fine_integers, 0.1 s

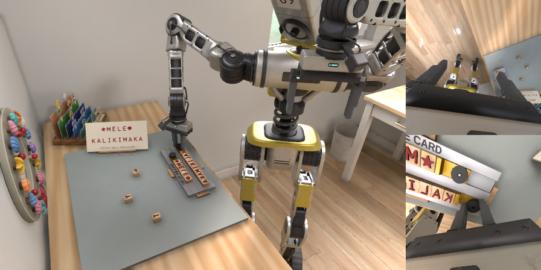R 26 -432 49, 0 0 -100, -34 -94 0, 27. L 442 -13 475, 0 0 -100, 0 -100 0, 110. Base. Camera 1026 -171 766, -83 -13 -54, -16 99 0
2584,-43206,4858,-30940,5443,0,2681,44221,-1313,47493,31408,12,24,11000,0,0,0

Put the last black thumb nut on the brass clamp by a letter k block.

2585,-43209,4684,-28759,12641,-1,0,44223,-1356,47516,31412,7,22,11000,1,2,1
